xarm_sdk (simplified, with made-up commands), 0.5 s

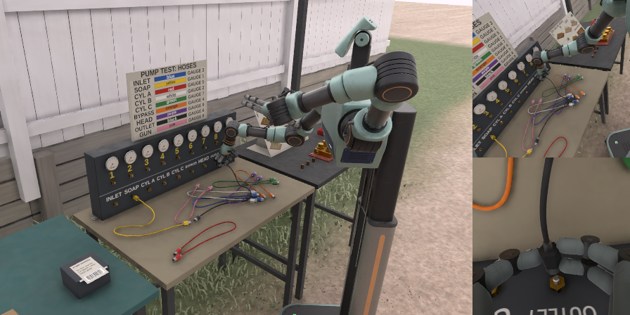R 544 -527 51, 20 -21 -96, 72 69 0, 14, tips 0 -17 129, 12 13 130, -12 15 130. L 352 99 553, 4 -94 -34, -91 11 -40, 126, tips 0 102 126, 12 -103 129, -12 -103 129. Base. Camera 455 1407 981, 1 -91 -42, -100 -2 3
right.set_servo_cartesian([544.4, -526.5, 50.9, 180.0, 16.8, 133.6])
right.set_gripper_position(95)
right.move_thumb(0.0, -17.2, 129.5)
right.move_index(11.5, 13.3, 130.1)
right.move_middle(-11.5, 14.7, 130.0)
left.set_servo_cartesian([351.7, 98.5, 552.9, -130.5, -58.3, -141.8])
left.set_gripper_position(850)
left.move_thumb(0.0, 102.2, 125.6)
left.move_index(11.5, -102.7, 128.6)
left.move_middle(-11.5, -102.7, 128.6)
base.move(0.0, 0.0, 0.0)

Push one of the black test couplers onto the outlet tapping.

right.set_servo_cartesian([558.8, -538.3, 52.0, 179.9, 16.8, 133.7])
right.set_gripper_position(0)
right.move_thumb(0.0, -6.9, 123.4)
right.move_index(11.5, 5.3, 126.0)
right.move_middle(-11.5, 4.7, 124.9)
left.move_thumb(0.0, 101.9, 125.3)
left.move_index(11.5, -102.6, 128.4)
left.move_middle(-11.5, -102.6, 128.4)
